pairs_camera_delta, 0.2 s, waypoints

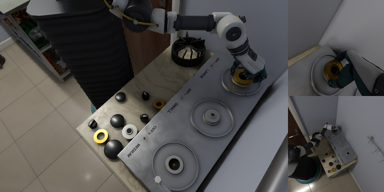R 395 -81 680, 12 53 84, 88 34 -34, 67, tips 15 5 124, 24 87 125, 7 88 125, -10 43 56, -22 42 51. Base. Camera 683, -9 -53 -84

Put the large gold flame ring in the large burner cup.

position x=-1 y=-1 z=-3 rotation rx=+0.0 ry=-0.2 rz=+0.2 grip=+1 thumb thumb_x=-1 thumb_y=-1 thumb_z=+0 index index_x=+0 index_y=+2 index_z=+0 middle middle_x=+0 middle_y=+2 middle_z=+0 ring ring_x=+0 ring_y=-1 ring_z=+0 little little_x=+1 little_y=+0 little_z=+0 | base forward=+0 left=+0 turn_left=+0.0
